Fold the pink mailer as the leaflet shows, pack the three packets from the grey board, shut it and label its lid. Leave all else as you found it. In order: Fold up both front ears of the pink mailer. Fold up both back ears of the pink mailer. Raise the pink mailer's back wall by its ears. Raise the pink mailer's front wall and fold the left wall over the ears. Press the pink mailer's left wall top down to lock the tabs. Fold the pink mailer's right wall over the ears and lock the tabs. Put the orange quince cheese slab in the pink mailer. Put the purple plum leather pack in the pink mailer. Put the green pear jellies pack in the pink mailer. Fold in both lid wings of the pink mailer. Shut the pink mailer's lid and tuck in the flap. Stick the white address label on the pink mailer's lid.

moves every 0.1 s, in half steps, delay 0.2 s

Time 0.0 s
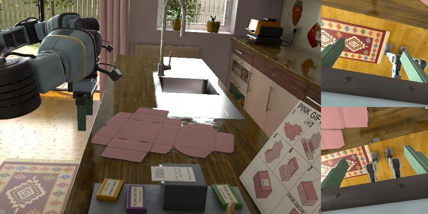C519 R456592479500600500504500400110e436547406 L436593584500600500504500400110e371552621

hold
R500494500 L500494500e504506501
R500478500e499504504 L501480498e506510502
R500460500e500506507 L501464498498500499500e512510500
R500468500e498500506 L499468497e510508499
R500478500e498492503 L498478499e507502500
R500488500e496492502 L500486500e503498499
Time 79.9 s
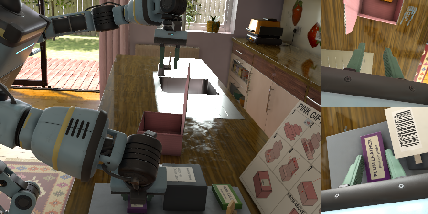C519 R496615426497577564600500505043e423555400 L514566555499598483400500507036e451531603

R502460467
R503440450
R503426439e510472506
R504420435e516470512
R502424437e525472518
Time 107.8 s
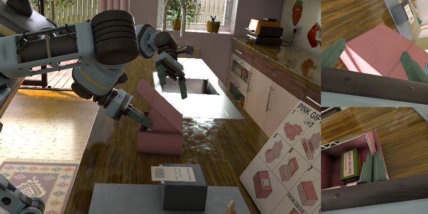C519 R500597495586550493490505401002e479527440 L520581535514559421433447448108e446553617

R499508496493494493500 L500542460492524511500e532524432
R497508496493494493500 L494542464495514507500
L487536480500508500500
R498502500500500500510 L481528495505506493500
R500500502500500500507 L484518501
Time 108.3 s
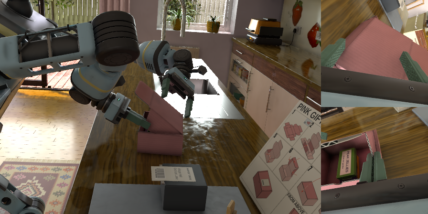C519 R500598494589545494494500400002e479528443 L521592524488552415430436470108e456561599

R502502502500500500500
L500504502500500500500
R494496501500500502511e497492505
R466474503500500502500e494482511
R437450512503500504488e492468513
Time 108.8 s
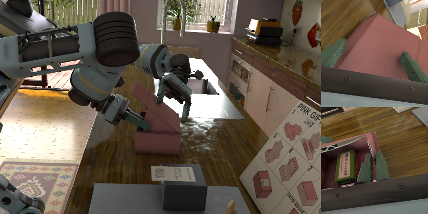C519 R500599495589545494494499400007e479528443 L519596523488554417427438471108e455563600

R427438522504498512500
R430436531504498515500e480446517
R438436542505498517500e472434527
R448440555505498519500e474448526
R481450570505500519500e485474521 L500500500
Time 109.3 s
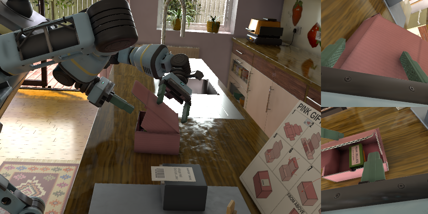C519 R485586499586551497495502400000e476519446 L518596524488554417427438471108e455563600

R514464579505498517500e494492515
R529476568504498515500
R527484552504498512500
R515492528
R506496509
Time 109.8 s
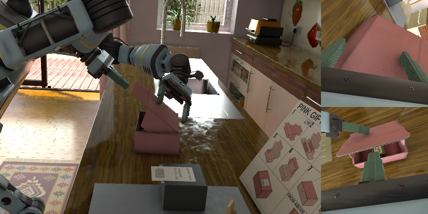C519 R482574517576565500496505400000e473512452 L519596524488554417427438471108e456563600

hold
hold
R505498495500496500500 L492502503498494502500
R509496493500492500500 L485502506497490505500
R509502494 L486502504499492504500
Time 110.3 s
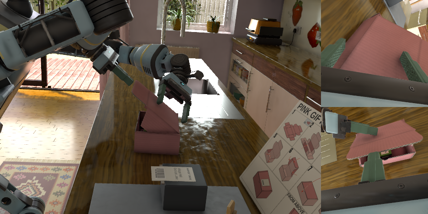C519 R484573520575566502497506400000e473512453 L518595524488554417427438471108e456563600

R506510499500498500500
R500522500
R494536501
R490558500e509524521 L498506500503502495500
R492576499e510532527 L494508499505506493500
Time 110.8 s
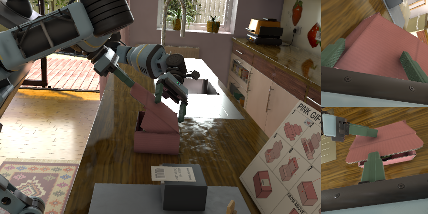C519 R485575519575566504500506400000e474513450 L516595524491553416430437468108e453563605

R502576500
R518568499
R535556501
R538548500
R538530500
